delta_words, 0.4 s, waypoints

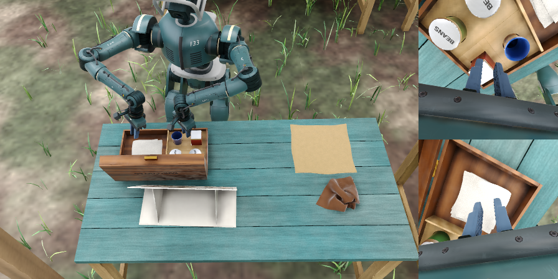R -410 1419 1048, -21 96 -17, -63 0 78, 20. L -168 1419 1047, 1 100 0, -62 1 78, 20. Base. Camera 1558, -4 82 58, 100 4 0

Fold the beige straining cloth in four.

R right 1 near 1 tipaway 0 L right 1 near 1 tipaway 0 B504527538
